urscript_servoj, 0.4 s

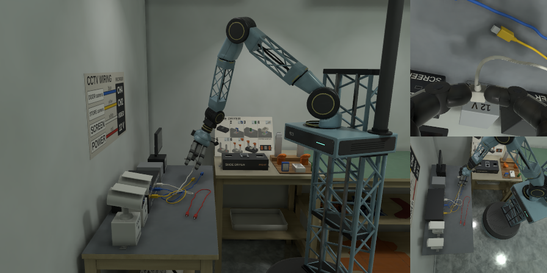R joints 40 46 -13 118 -70 -24 -54, 531 -480 120, 44 -15 -88, 20 98 -7, 13, tips 0 -20 158, 30 94 176, 0 16 161, -30 94 176. Torso joints 607. Camera 1002 1164 611, -31 -93 -21, -95 32 1
servoj([0.6994, 0.7947, -0.2354, 2.0615, -1.2191, -0.4159, -0.9415])
rq_move(233)
set_thumb([0.000, -0.020, 0.158])
set_index([0.030, 0.094, 0.176])
set_middle([0.000, 0.016, 0.161])
set_ring([-0.030, 0.094, 0.176])
set_torso([0.607])

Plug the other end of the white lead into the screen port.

servoj([0.7796, 0.8972, -0.2063, 1.8855, -1.3802, -0.3916, -0.7870])
rq_move(255)
set_thumb([0.000, -0.007, 0.150])
set_index([0.030, 0.095, 0.176])
set_middle([0.000, -0.004, 0.150])
set_ring([-0.030, 0.095, 0.176])
set_torso([0.608])
